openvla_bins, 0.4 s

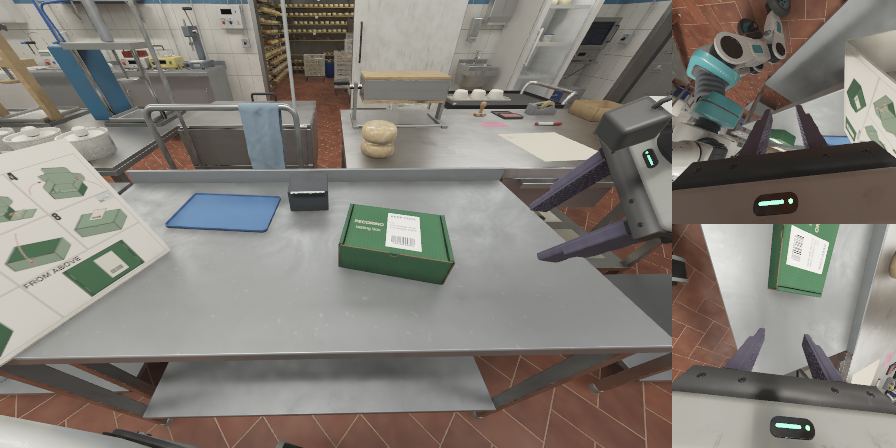R 312 8 330, 9 41 91, 19 -90 38, 70. L -546 214 185, 69 36 62, -62 -15 77, 44. Base. Head 13 41. Camera 1255, 0 -75 -66

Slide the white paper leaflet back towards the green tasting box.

128 128 128 128 128 128 140 71 178 151 109 104 96 88 128 128 128 128 128
